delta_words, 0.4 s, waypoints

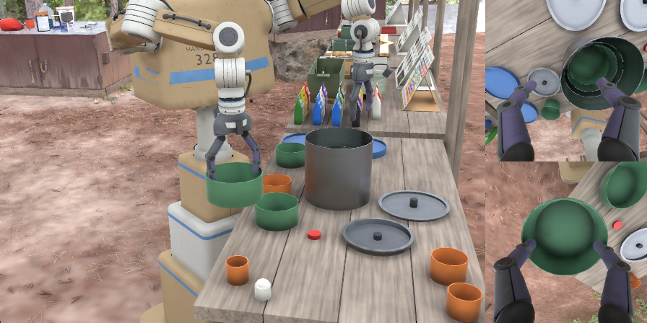R -34 497 1221, 1 100 0, 90 -1 44, 95, tips 0 -58 147, 0 53 150. L 335 469 1598, -1 100 0, -55 0 -83, 99, tips 0 58 146, 0 -57 147. Base. Camera 722, -1 36 93, 100 3 0

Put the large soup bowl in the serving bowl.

R left 58 up 52 near 28 tipaway 0 open 31t500474491i500548478 L right 0 open 1t500500500i500500500 B500500500
